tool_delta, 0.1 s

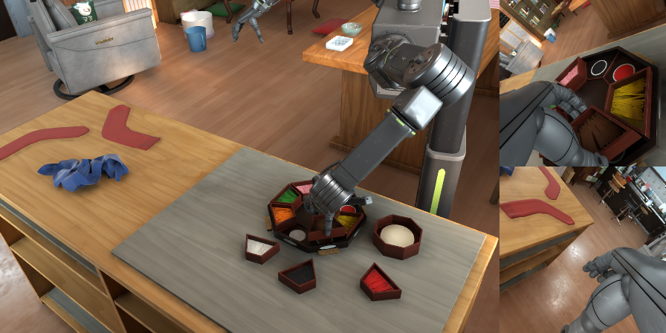R -53 546 1476, 0 100 0, -93 0 36, 81, tips 13 -10 103, 18 89 104, 3 90 105, -11 90 102, -24 88 86. L 115 757 780, -1 100 0, 13 0 -99, 52, tips 13 -4 105, 20 -69 105, 6 -69 105, -9 -35 47, -18 -35 43. Base. Camera 1681, -5 59 80, 100 9 0

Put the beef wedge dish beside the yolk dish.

R500500500500500500500 L500501512500500500485t501483499i499510499m500507498r500500500l500500500 B500500500
